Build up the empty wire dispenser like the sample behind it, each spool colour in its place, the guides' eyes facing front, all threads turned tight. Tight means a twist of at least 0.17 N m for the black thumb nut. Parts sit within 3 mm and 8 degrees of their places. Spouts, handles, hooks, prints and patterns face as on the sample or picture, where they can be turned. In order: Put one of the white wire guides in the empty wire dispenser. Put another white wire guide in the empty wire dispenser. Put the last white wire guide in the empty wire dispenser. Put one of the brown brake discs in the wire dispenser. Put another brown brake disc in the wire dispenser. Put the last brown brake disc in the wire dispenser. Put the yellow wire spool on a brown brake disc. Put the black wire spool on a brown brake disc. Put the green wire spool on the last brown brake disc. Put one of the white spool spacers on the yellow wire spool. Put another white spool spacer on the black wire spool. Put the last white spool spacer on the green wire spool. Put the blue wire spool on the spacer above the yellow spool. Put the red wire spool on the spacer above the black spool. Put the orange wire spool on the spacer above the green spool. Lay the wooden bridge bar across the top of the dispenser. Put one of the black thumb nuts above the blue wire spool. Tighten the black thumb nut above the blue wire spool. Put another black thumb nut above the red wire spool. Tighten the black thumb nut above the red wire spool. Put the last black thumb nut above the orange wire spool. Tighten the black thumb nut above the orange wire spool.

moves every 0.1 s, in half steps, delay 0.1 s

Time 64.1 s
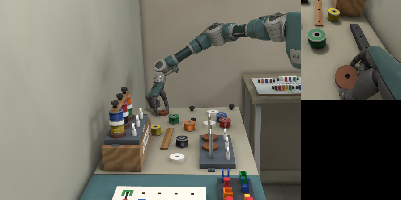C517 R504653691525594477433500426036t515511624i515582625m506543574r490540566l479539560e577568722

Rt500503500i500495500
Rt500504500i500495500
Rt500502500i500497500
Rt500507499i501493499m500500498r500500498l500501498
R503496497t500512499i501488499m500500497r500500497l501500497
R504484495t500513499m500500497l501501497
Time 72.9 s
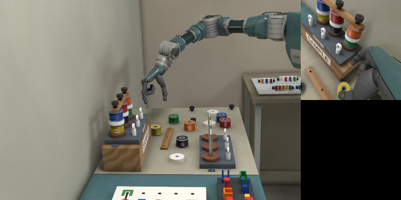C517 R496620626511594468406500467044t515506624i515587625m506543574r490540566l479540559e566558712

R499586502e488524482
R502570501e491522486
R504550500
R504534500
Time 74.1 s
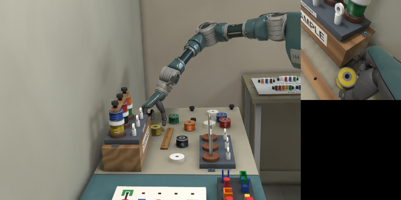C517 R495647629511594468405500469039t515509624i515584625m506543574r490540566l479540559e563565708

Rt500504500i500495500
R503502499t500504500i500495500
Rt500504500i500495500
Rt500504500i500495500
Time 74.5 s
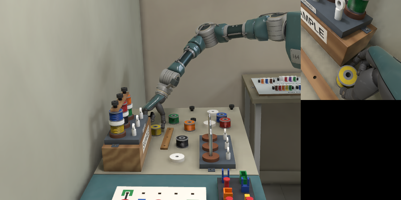C517 R495649629511594468405500469032t515514624i515578626m506543574r490540566l479540559e563567707

Rt500504500i500495500
Rt501500500i500499500
Rt501505500i501494499r500500499
Rt501510499i501490498m500500497r500500497l500500497
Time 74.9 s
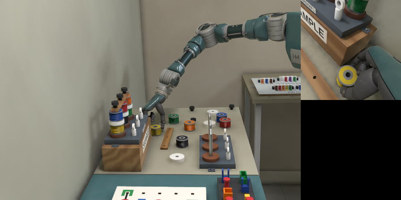C517 R495649629511594468405500469029t515515624i515576626m506543574r490540566l479540559e563567707

Rt500513498i501487497
Ri501488498m500500497r500500497l501500497
Rt500514498i501487498m500500497r500500497l501501498
Rt501514498m500500497l501501498
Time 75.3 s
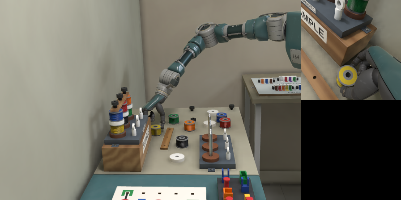C517 R495649629511594468405500469027t515516624i515574625m506544571r490540562l479540556e563567707

Rm500500497r500500497l500500498
R504496500m500500497l500500498
R504482500m500500497r500501497l500500498
R503466499
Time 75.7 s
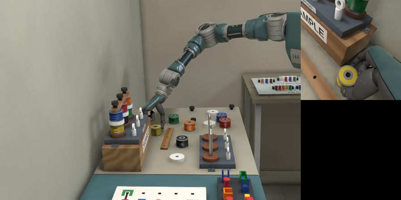C517 R495649629511594468405500469027t514516624i515574625m506544567r490540559l479540554e563567707

R503446497m500500497r500501498l500501498
R505432498
R505414498e511470517
R505404498m500501499r500501499l500501499e511464517
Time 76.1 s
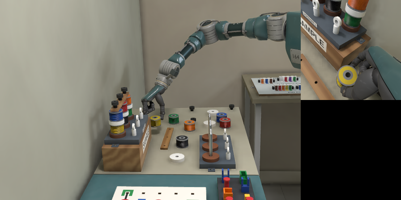C517 R495637629511594468405500469027t514516624i515574625m506544563r490541557l478541552e564563710

R512400485500496500500
R521406469500490500500
R534424447500484500500
R545446429500480500500
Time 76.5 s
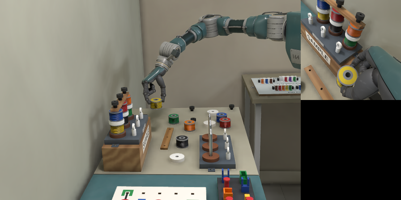C517 R498617625512594468406500465028t514516624i515574625m506545563r490542556l478542551e566557712

R552466415500476500500
R556480410500472500500e473494464
R557488408498472499500e471492459
R557488409498472499500e469496453
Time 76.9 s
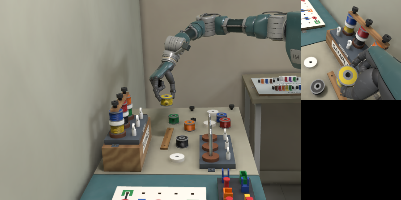C517 R509610607517594471415500448028t514516624i515574625m506545563r490542556l478542551e562555707

R557488409500472500500e468498449
R559488409500474500500e470496445
R559490409499474502500e470494439
R559492409499472502500
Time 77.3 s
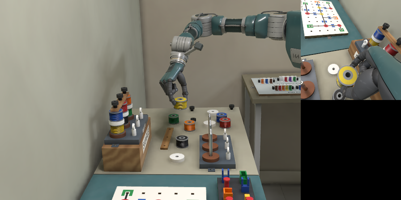C517 R520608588523594475427500432028t514516624i515574625m506545563r490542556l478542551e555553696

R557494409500472500500
R557498409500474500500
R556504412500474500500
R554510418498476499500e483510429
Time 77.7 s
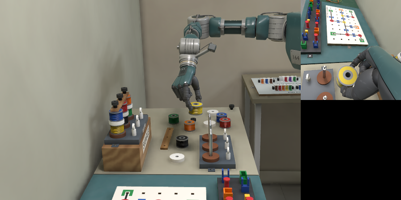C517 R532608568527594480442500419028t514516624i515574625m506545563r490542556l478542551e549553681

R543518433498480499500e487512439
R533524448500484500500e492512450
R521526469
R512524485499496502500
